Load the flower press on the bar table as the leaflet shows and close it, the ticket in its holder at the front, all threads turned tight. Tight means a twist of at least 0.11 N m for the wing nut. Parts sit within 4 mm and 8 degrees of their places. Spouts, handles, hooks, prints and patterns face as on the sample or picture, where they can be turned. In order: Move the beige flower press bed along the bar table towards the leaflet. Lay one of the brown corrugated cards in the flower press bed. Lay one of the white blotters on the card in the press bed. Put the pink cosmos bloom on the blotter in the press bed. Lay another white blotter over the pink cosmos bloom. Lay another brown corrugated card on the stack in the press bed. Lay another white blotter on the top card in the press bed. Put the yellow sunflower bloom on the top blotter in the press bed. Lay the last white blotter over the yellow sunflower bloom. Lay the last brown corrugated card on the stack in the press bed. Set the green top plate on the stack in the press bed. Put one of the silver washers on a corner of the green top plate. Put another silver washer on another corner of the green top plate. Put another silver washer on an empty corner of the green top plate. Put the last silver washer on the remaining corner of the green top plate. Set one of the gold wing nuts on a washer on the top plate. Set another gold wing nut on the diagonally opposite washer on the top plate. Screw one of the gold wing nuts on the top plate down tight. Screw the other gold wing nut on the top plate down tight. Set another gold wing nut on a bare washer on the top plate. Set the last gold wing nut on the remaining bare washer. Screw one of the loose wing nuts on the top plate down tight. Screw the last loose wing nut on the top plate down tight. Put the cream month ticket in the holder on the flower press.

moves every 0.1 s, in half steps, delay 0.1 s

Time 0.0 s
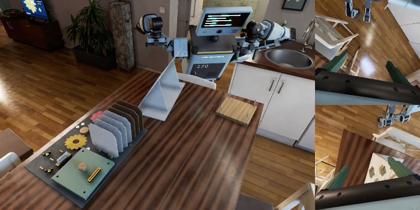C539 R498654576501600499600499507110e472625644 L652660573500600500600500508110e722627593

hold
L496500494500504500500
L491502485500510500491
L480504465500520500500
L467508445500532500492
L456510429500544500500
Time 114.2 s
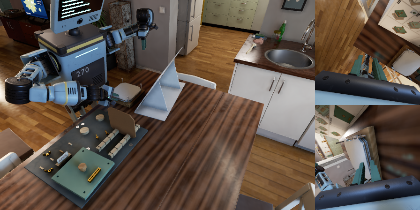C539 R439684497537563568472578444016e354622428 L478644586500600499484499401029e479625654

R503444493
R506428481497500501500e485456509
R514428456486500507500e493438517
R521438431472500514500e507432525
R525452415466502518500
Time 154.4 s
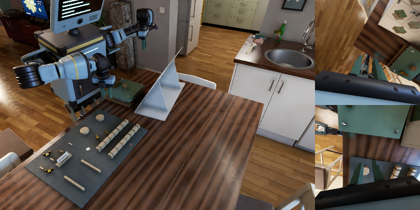C539 R430670476501600500599500487025e365610434 L478644586500600499484499401029e479625654

R482522399e447526475
R484518400e450524481
R483520402500500500500e454522485
R482524401
R482526401
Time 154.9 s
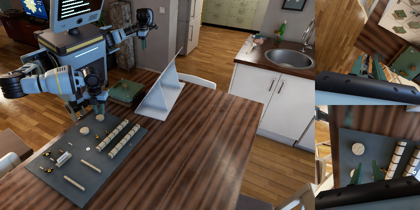C539 R425676448500600500599500487025e350617428 L478644586501600499484499401029e479625654

R484526400
R483524402
R483526403
R483524408e489512495
R485522418e494508498
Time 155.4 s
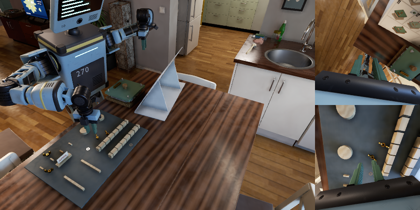C539 R420683421500600500599500487025e342624426 L478644586500600499484499401029e479625654

R491516440
R496508464
R498506484
hold
hold
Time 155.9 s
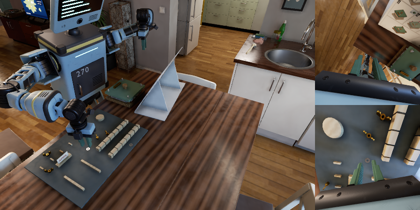C539 R417687406500600500599500487025e342625425 L478644586501600499484499401029e479625654

hold
R499508502
R499520502
R499528502
R502526501
R500520500
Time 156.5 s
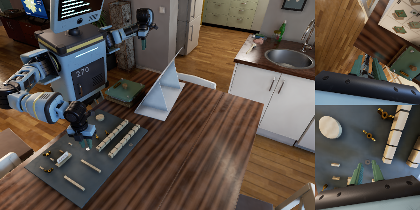C539 R417690407500600500599500487025e342627425 L478644586500600499484499401029e479625654

R500512500
R500506500
R500504500
R500504500
hold
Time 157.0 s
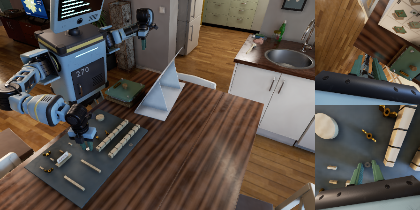C539 R417693407500600499599500487025e342628425 L478644586501600499484499401029e479625654

R500502500500500500497
hold
hold
R500502500500500500497
hold
R500502500500500500497
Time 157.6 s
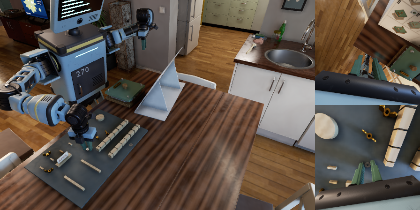C539 R417693407500600499599500487019e342628425 L478644586500600499484499401029e479625654

hold
R500502500500500500497
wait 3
R500502500500500500497
hold
hold
R500490500
R501474503
R506452511
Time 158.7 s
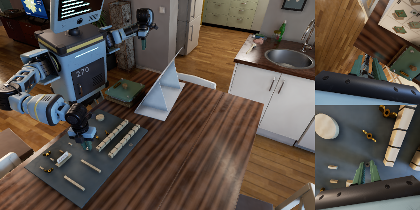C539 R417692407500600499599500487015e342628425 L478644586500600499484499401029e479625654

R511440526
R523446549
R533462571e525472508
R541476583
R542484590
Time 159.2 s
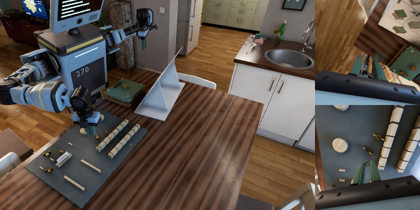C539 R423679419500600499599500487015e345622426 L478644586501600499484499401029e479625654

R541490592
R543488592
R543490592e553480518
R543490592
R543488592
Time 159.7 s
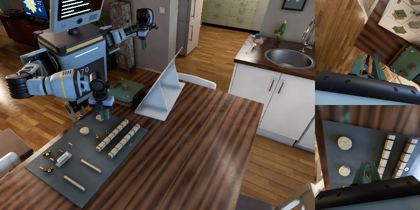C539 R435676445500600499599500487015e357617430 L478644586500600499484499401029e479625654

R543488592
R544490591
R544490591e562482538
R543488592
R541488592
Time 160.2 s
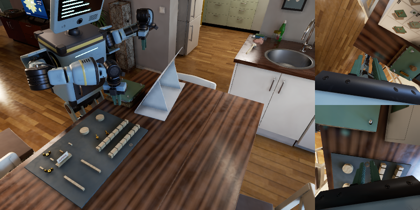C539 R447673470500600499599500487015e375613438 L478644586500600499484499401029e479625654

R539488586
R535492576
R525494554
R514496532
R507498514
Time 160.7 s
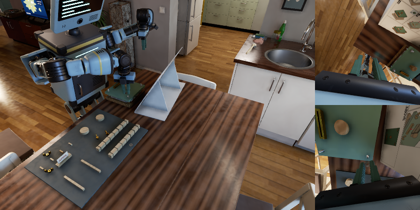C539 R456670490500600499599500487015e389611450 L478644586501600499484499401029e479625654

hold
hold
hold
R501510503
R501522503
R499526502
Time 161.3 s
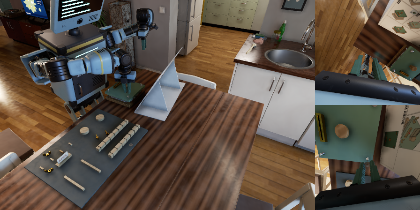C539 R457671492500600500599499487015e391611451 L478644586501600499484499401029e479625654

R500522500
R500518500
R500514500
R500512500e501498503
R500514500
